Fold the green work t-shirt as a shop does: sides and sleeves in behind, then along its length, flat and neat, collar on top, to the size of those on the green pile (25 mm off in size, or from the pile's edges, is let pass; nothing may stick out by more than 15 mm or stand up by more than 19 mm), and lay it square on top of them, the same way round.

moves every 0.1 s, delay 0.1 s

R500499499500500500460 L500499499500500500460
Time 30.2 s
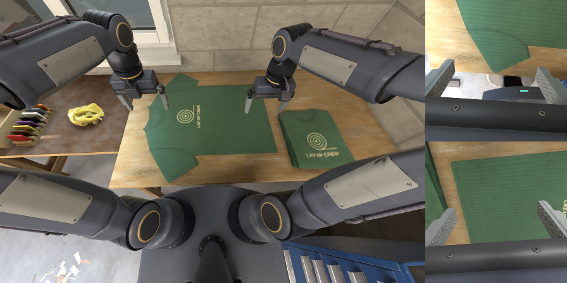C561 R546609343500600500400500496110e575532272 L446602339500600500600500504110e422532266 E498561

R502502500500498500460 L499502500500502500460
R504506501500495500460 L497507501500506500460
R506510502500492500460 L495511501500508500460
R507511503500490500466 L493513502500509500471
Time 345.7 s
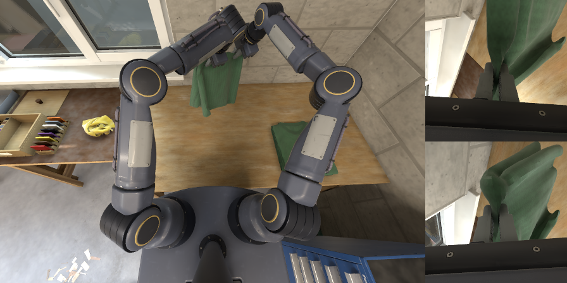C561 R525608423467583545537555426008e577572326 L494606406467582546538556426007e460562321 E498561

R499496499503500495500 L499502499502500495500
R500497499502500496500 L499501498502500496500
L499500498
R500498498
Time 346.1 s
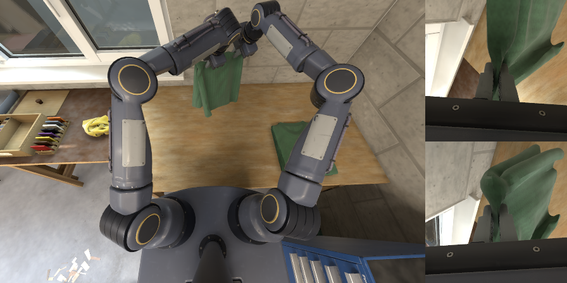C561 R525607423472583548541556428008e576569325 L494607405472583548541556428007e455561321 E498561

hold
hold
hold
hold
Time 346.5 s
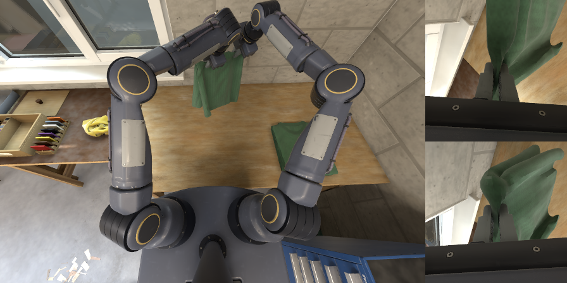C561 R525607423472583548541556428008e576569325 L494607405472583548541556428007e454561321 E498561

hold
L500499499
hold
hold
L499499499
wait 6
B501496493
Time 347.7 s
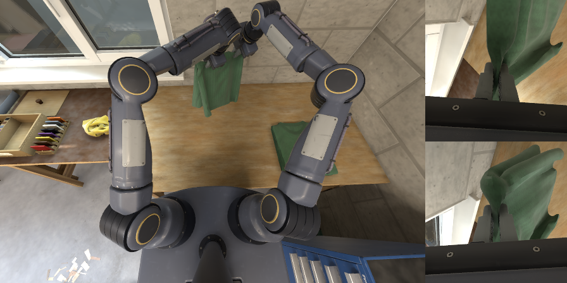C561 R525607423472583548541556428008e576569325 L494607406472583548541556428007e455561321 E498561

B503490480
B505482465
B506475452
B507470441
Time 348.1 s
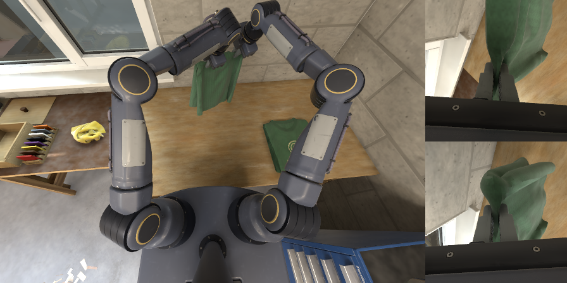C561 R525607423473583548541556428008e574569326 L494607406473583548541555428007e453561320 E498561

B508467435
B509464430
B508464430
B508465431
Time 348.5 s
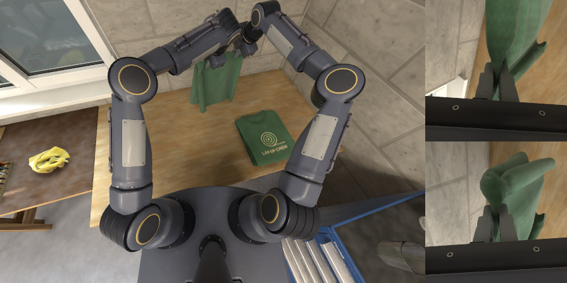C561 R525607423472583548541556428008e572569326 L494607406472583548541555428007e451561319 E498561

L500499498501500500500 B507470439
B506475449
B505480461
B504488477
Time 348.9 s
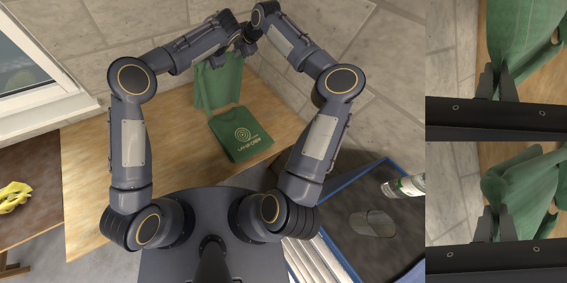C561 R525607423472583548541556428008e576569325 L494607405472583549541556428007e454561321 E498561

B502496491
hold
hold
hold
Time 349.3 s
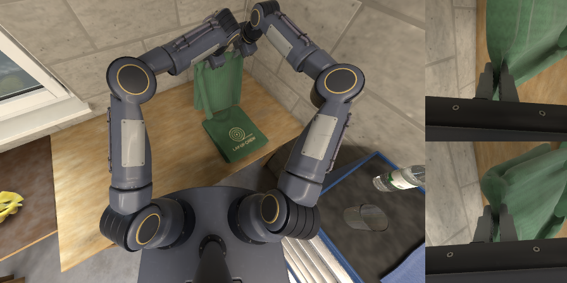C561 R525607423472583548541556428008e577569325 L493607406472583549541556428007e454561321 E498561

hold
R500499499
hold
hold
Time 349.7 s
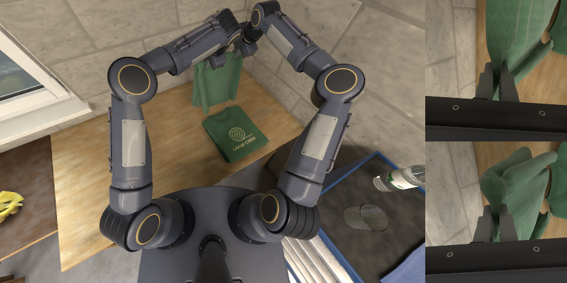C561 R525607423472583548541556428008e576569325 L494607406472583549541556428007e454561321 E498561

hold
hold
hold
hold
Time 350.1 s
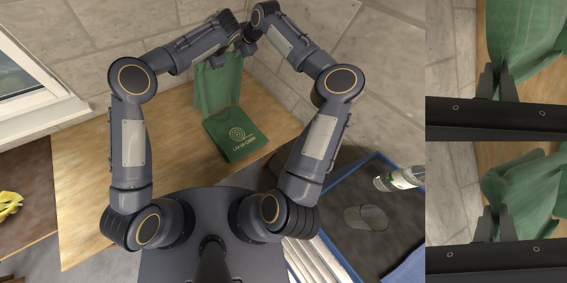C561 R525607423472583548541556428008e576569325 L494607406472583549541556428007e454561321 E498561

hold
hold
hold
hold
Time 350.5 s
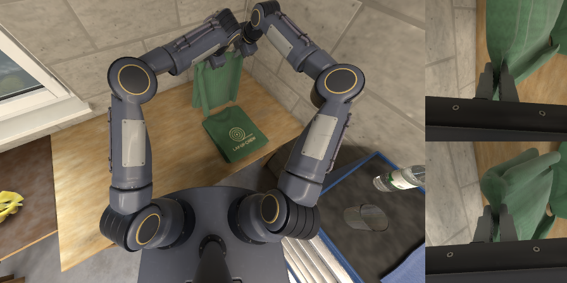C561 R525607423472583548541556428008e576569325 L494607406472583549541556428007e454561321 E498561

hold
hold
hold
hold
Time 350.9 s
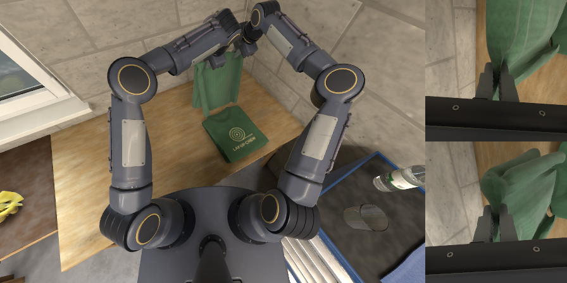C561 R525607423472583548541556428008e576569325 L494607406472583549541556428007e454561321 E498561

hold
hold
hold
hold
